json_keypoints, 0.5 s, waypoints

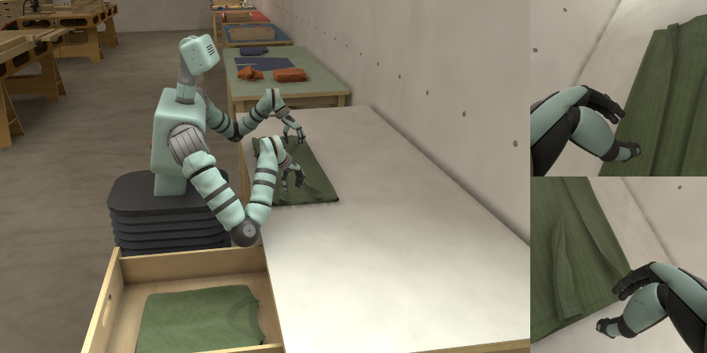R 417 -123 880, 1 0 -100, 86 51 0, 39, tips 12 13 105, 18 65 105, 3 65 105. L 478 198 915, 0 1 -100, -84 54 0, 39, tips 12 -13 105, 18 -65 106, 3 -65 106. Base. Camera 177 -1463 1594, 10 89 -44, 99 -12 -2
{"right": {"points": [415.9, -122.9, 999.9, 391.3, -138.5, 879.8, 442.4, -108.2, 880.1], "thumb": [12.5, 13.4, 104.7], "index": [17.8, 65.2, 105.4], "middle": [3.1, 65.4, 105.4]}, "left": {"points": [477.9, 197.8, 1035.4, 452.5, 214.4, 915.5, 502.7, 182.6, 915.2], "thumb": [12.2, -13.2, 104.7], "index": [17.9, -65.0, 105.8], "middle": [3.4, -65.3, 105.6]}, "base": [0.0, 0.0, 0.000]}

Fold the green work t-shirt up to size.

{"right": {"points": [390.7, -116.8, 986.2, 378.3, -142.7, 866.1, 404.1, -90.2, 866.4], "thumb": [12.7, 13.6, 104.7], "index": [17.8, 65.0, 105.4], "middle": [3.2, 65.2, 105.4]}, "left": {"points": [541.7, 27.0, 1014.3, 528.3, 53.4, 894.5, 554.9, 1.7, 894.2], "thumb": [12.2, -14.2, 104.7], "index": [17.8, -64.7, 105.8], "middle": [3.4, -64.8, 105.5]}, "base": [-0.1, -0.2, 0.000]}
